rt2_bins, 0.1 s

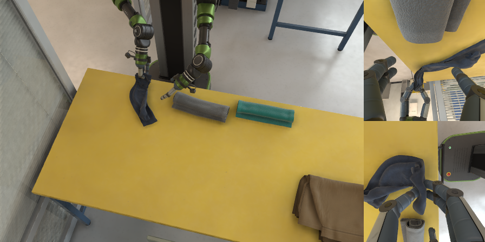R 358 -37 884, 8 0 -100, -100 0 -8, 3, tips 0 -13 146, 12 7 148, -12 7 148. L 412 108 875, -3 -62 -79, 97 -21 13, 105, tips 0 62 146, 12 -60 147, -12 -60 146. Base. Camera 1323 444 2328, -45 -14 -88, -24 97 -3

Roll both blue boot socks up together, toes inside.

0 131 128 129 128 138 128 255 128 128 128 128 128 128 128 128 128 128 128 128 128 128 128 41 128 128 128 128 128 128 128 128 128 128 128 128
